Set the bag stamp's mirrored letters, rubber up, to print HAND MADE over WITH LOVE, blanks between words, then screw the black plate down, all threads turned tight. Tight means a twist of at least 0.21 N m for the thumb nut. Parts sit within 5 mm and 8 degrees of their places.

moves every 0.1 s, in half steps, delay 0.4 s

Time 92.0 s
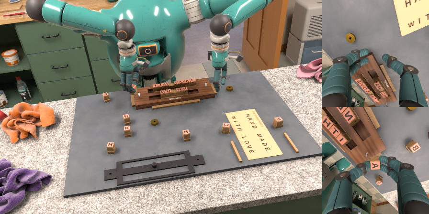C536 R463661506498600508471507405018t500482645i512516647m488517646e393583516 L543665503500600501462500408031t500524645i512476647m488477646e592598558

R500518497 L584500415499556498500
R499508498502500499500 L583500417500554500500
L574502425500548500500
L561506438499540498500
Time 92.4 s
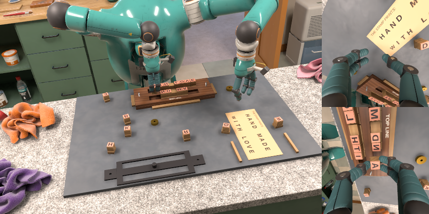C536 R480666508497599512514512402018t500482645i512516647m488517646e409589510 L564665483500600500425500434031t500524645i512476647m488477646e589602551

L537514460496526498500
L517522480499514498500
L507516492499506498500
hold
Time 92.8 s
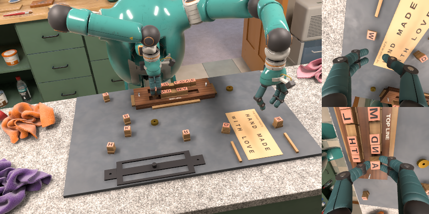C536 R480668508498599512515513402018t500482645i512516647m488517646e409590509 L579665468499600501407499462031t500524645i512476647m488477646e582607541

hold
hold
hold
R503502500 L499500498
